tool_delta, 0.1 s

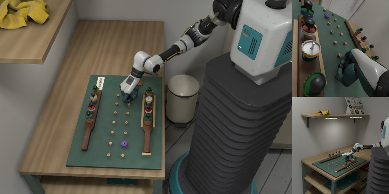R -74 1039 1005, 0 100 -1, -71 0 -71, 5, tips 18 32 105, 18 61 107, 6 44 70, -10 40 62, -21 40 56. Base. Camera 1048, 0 71 70, 100 0 0

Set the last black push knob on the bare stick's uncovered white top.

R501500486500500500495t500506498i501492497m500500497r500500497l500500499
